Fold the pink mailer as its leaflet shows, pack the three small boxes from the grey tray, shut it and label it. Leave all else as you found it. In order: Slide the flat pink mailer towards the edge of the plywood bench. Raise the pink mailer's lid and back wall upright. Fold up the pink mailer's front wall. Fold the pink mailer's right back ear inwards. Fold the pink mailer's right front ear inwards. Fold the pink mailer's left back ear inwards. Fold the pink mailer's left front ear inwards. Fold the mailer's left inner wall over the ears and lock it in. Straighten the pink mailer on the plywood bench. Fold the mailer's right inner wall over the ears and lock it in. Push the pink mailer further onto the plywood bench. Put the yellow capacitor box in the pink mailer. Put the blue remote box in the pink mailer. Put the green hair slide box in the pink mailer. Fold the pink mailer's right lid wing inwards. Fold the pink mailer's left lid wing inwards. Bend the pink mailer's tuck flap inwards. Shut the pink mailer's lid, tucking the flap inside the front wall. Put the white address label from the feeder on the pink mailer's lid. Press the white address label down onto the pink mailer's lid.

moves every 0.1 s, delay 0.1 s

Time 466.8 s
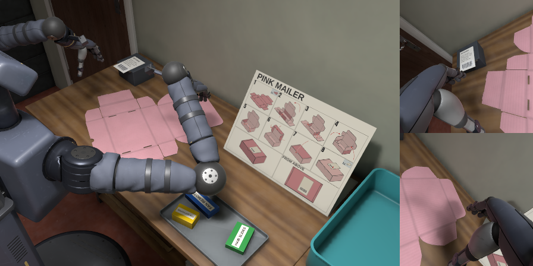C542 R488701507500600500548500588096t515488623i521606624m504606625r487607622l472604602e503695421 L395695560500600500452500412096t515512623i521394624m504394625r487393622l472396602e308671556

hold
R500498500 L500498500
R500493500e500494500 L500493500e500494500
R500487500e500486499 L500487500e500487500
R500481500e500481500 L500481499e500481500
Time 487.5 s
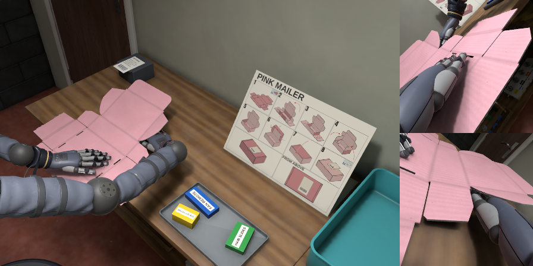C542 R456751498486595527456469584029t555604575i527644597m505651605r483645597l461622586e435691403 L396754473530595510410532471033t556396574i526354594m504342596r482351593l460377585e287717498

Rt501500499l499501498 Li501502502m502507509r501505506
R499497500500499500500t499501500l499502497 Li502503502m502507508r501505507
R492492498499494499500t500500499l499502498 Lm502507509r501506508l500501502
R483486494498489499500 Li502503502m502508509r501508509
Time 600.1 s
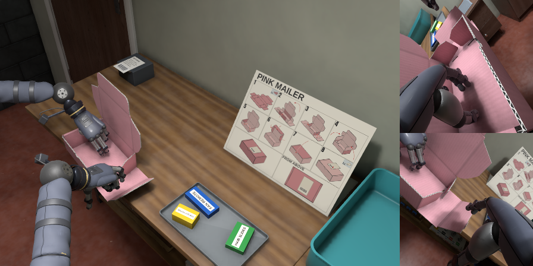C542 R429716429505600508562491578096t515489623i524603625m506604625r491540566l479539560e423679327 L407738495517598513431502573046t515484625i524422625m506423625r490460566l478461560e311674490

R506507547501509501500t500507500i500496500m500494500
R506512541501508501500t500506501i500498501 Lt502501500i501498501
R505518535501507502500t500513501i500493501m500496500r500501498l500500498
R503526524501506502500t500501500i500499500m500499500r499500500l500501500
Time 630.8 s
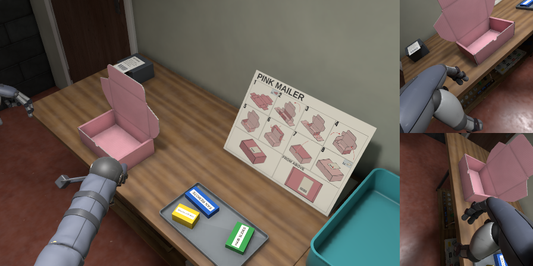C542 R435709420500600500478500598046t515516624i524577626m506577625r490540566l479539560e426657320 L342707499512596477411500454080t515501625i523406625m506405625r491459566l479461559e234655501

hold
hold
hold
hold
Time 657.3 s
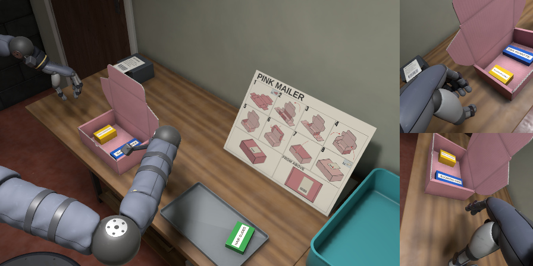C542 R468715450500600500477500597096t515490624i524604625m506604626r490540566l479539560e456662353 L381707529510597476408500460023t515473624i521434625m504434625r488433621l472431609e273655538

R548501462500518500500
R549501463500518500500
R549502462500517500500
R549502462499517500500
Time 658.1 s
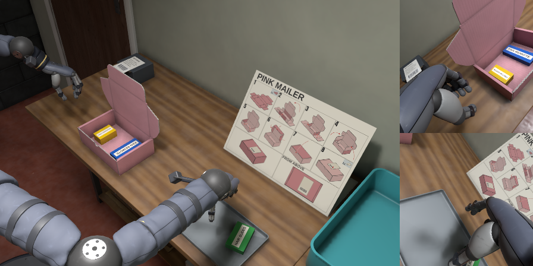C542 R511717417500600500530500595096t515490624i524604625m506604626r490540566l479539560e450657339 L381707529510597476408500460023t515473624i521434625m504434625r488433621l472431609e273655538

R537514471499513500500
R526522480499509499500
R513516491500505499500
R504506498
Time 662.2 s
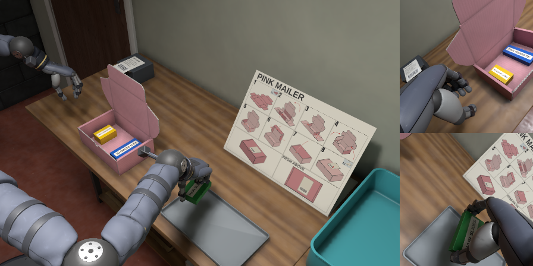C542 R488715433500600500555500584080t515501625i523595626m507595625r490542557l478541552e449656337 L381707529510597476408500460023t515473624i521434625m504434625r488433621l472431609e273655538

R452499539501504500500
R453499540501504500500r500501499e514510533
R454499541500504501500e515512539
R455499542500504501500
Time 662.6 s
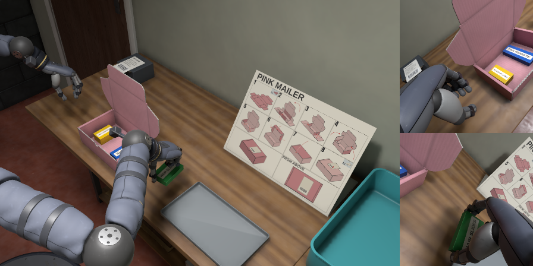C542 R467715450500600500560500580080t515501625i523595626m507595625r490542556l478542551e454661347 L381707529510597476408500460023t515473624i521434625m504434625r488433621l472431609e273655538

R456501543500503500500
R458501544500503500500
R459501545500504500500
R460501546500504500500e498513564
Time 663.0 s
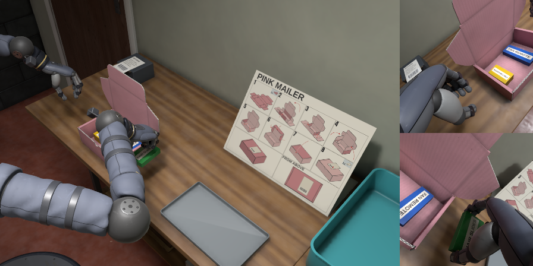C542 R448715469500600500564500577080t515501625i523595626m507595625r490543556l478542551e459669370 L381707529510597476408500460023t515473624i521434625m504434625r488433621l472431609e273655538

R460502547500503500500e493510565
R460501547500503500500e487509565
R460501546500504500500e482509563
R460501546500504500500e477506561
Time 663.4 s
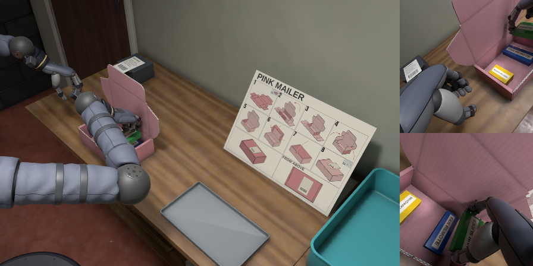C542 R431716490500600500568500573080t515501625i523595626m507595625r490543556l478542551e456674398 L381707529510597476408500460023t515473624i521434625m504434625r488433621l472431609e273655538

R462502543500503500500e474504555
R476500527
hold
hold
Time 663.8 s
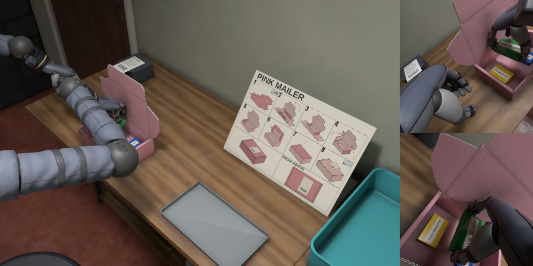C542 R418716505500600499571501571080t515501625i523595626m507595625r490543556l478542551e447676420 L381707529510597476408500460023t515473624i521434625m504434625r488433621l472431609e273655538

R502500498501500500500
hold
R499502500
R500512500
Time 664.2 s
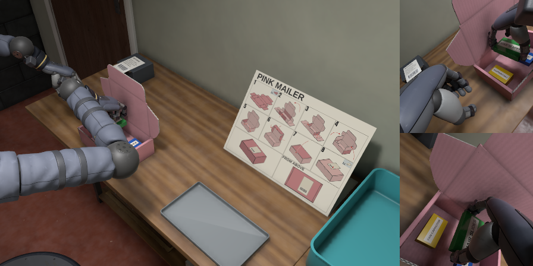C542 R418717504500600500571500571080t515501625i523595626m507595625r490543556l478542551e447676420 L381707529510597476408500460023t515473624i521434625m504434625r488433621l472431609e273655538

R501523500t499512500i500494500
R501530500
R501532500
R500529500
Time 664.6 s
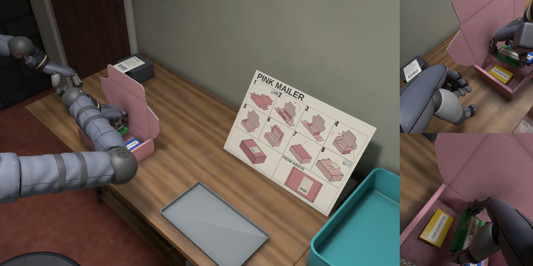C542 R419727505500600500571500571080t514501624i524595625m507595625r490543556l478542551e445680419 L381707529510597476408500460023t515473624i521434625m504434625r488433621l472431609e273655538

R500525500e497508498
R500518500
R500512500
R500506499t501512501
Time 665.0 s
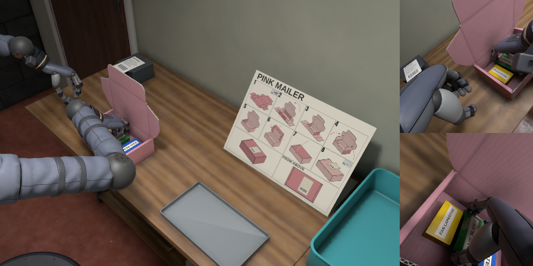C542 R419737505500600500571500571080t514501624i524595625m507595625r490543556l478542551e444684417 L381707529510597476408500460023t515473624i521434625m504434625r488433621l472431609e273655538

hold
R500500500
hold
Rt501509501i500496501m499496500
Rt500503500i500499500m500499500
Rt500499500i500501500m500501500
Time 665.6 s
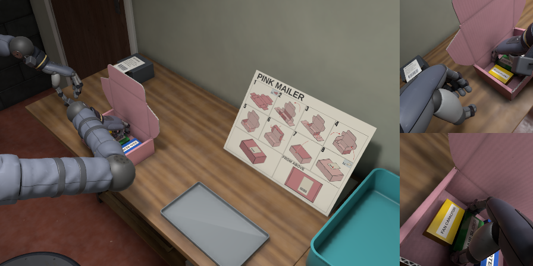C542 R419738505500600500571500571080t514500625i524595625m507596625r490543556l478542551e443685417 L381707529510597476408500460023t515473624i521434625m504434625r488433621l472431609e273655538

Rt500498500i500502500m500502500
Rt500497500i500503500m500503500
Rt500497500i500504500m500504500
Rt500497500m500504500
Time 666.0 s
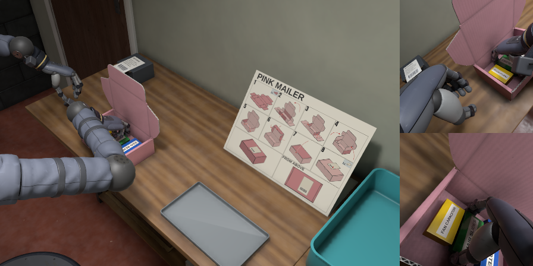C542 R419738505500600500571500571085t515498624i524598625m506598625r490543556l478542551e443685417 L381707529510597476408500460023t515473624i521434625m504434625r488433621l472431609e273655538

hold
R500499500m500503500
R500491500
R500482500
R500472500
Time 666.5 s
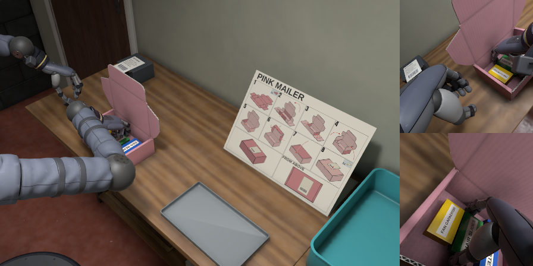C542 R419736505500600500571500571092t514495624i524601625m507602626r490543556l478542551e444685417 L381707529510597476408500460023t515473624i521434625m504434625r488433621l472431609e273655538

R500465500m500500499
R500461500m500499500e506480506
R500464499m500498500r500499502l500499501
R500477499m500498500r500499504l500499503
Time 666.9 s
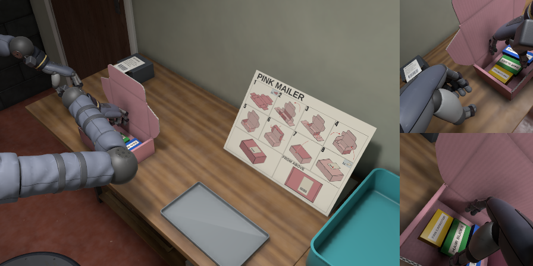C542 R418722505500600500571500571092t514495624i524601625m507602625r490543556l478542551e446679419 L381707529510597476408500460023t515473624i521434625m504434625r488433621l472431609e273655538

Rt500499500i500499500r500497504
Rr500499506l501499506
Rr500499503l500500504
R502500499t501504500i500495500m500495500r500500506l501499505 L500500499500499500500t500504500i500495500m500495500r500495500l501495500
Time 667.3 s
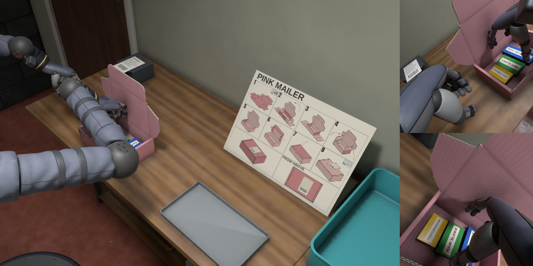C542 R419716504500600500571500571091t514494624i524600625m506600625r490540560l478540554e447676420 L381707529510597476408500460023t515473624i521434625m504434625r488433621l472431609e273655538

R511498490503499503500t501512500i500487500m500487500 L503502495499496499500t500513500i500487500m500487500r500488500l501488500
R521496480506497507500i500487500 L505504491498492499500t500521500i500479500m500482501r500485501l499480500
R526496474507497509500t500511500i500487500m500488500 L507504488497491499500t500526500i500475500m500479501r500479501l500480498
R527497473508497510500t500511500i500487500m500488500 L508504488497490499500m500481500r500482500l500486497
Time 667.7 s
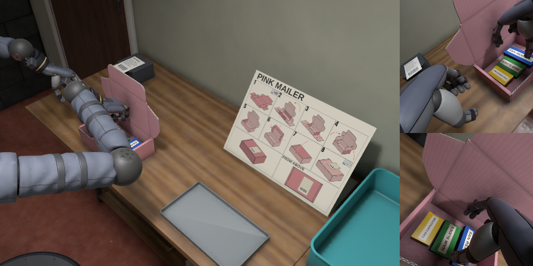C542 R423715501495600504569500572071t515503625i524588625m506589625r490540566l479539559e451677411 L382708527513596475411500454046t515484624i521422626m504422625r488423622l472419610e274656538

R526497475508497510500t500512500i500487500m500488500e514498447 L507504489497490498500r500486499l501492497
R525497476507497509500t500510500i500495500m500489500 L505504490497490498500i500497500l500495498
R525496475507497509500t500509500i500495500m500495500 L505505490497490499500i500499500
R526496475507497509500t500503500i500498500m500497500 L507505489498490499500
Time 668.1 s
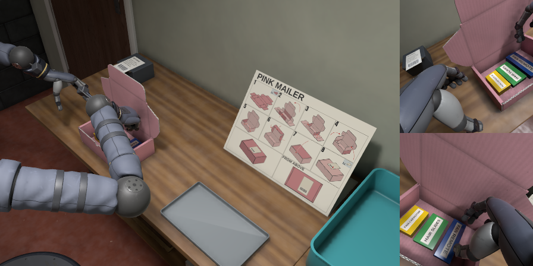C542 R434714490481597515566502575044t515516625i524575625m506576625r490540566l479539559e457676388 L385710522519594473419500441083t515503624i521404626m504404625r488404622l472404607e277659539

R526497475507497510500t500503500 L507504488498491498500
R526498475507497510500t500505499i500497500m500496500r500500499 L507505489497491498500
R526498475507497509500t500501500i500499500m500499500r499500500 L508506492497491499500
R525497476508497509500 L511507495498492499500
